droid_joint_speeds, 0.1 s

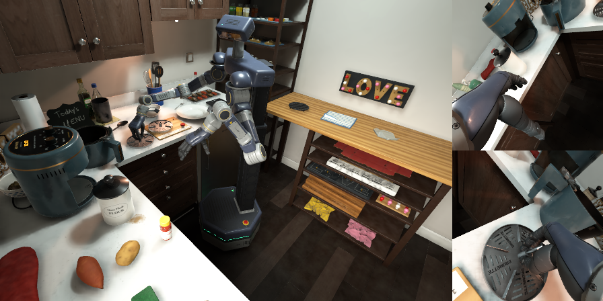R joints 26 58 -70 61 72 -55 -30, 613 -68 33, 1 4 -100, 60 80 4, 6, tips 15 34 124, 24 55 126, 6 56 125, -10 43 56, -22 42 51. L joints 97 47 -46 121 65 -106 -6, 331 414 210, 0 0 -100, -100 0 0, 96, tips 15 12 123, 21 -106 124, 4 -106 125, -13 -107 122, -28 -104 102. Torso joints 679. Base. Camera 439 1274 818, -23 -79 -56, -97 25 5

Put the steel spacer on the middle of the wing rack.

[0.00, 0.00, 0.00, 0.00, 0.00, 0.00, 0.00, 1.00, -0.006, -0.035, 0.010, 0.004, 0.025, 0.007, 0.001, 0.023, 0.011, 0.000, 0.000, 0.000, 0.000, 0.000, 0.000, 0.00, 0.00, 0.00, 0.00, 0.00, 0.00, 0.00, 0.00, 0.000, 0.000, 0.000, 0.000, 0.000, 0.000, 0.000, 0.000, 0.000, 0.000, 0.000, 0.000, 0.000, 0.000, 0.000, 0.000, 0.000, 0.000, 0.00]
